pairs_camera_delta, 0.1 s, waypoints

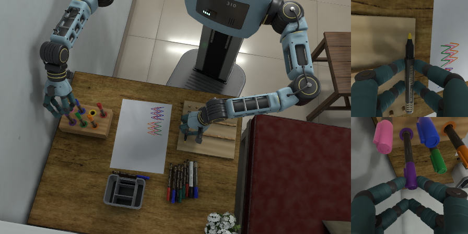R -405 -16 1132, -10 84 53, 97 20 -14, 10, tips 18 -11 128, 19 15 131, -19 3 127, -19 -6 127. L 47 44 1261, -41 29 86, -90 -29 -33, 6, tips 18 11 129, 19 -11 131, -19 -11 130, -19 11 130. Base. Camera 1235, 4 -38 -93

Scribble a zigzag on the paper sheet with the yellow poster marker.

R: position x=+1 y=+4 z=+16 rotation rx=-0.4 ry=-0.4 rz=+0.1 grip=-10 thumb thumb_x=+0 thumb_y=+36 thumb_z=-29 index index_x=+2 index_y=-52 index_z=-56 middle middle_x=+0 middle_y=-40 middle_z=-47 ring ring_x=+0 ring_y=+42 ring_z=-47 | L: position x=+0 y=-6 z=-14 rotation rx=-0.1 ry=+0.0 rz=+0.0 grip=-6 thumb thumb_x=+1 thumb_y=-36 thumb_z=-29 index index_x=+0 index_y=+50 index_z=-56 middle middle_x=+0 middle_y=+49 middle_z=-55 ring ring_x=+0 ring_y=-49 ring_z=-54 | base forward=+0 left=+0 turn_left=+0.0
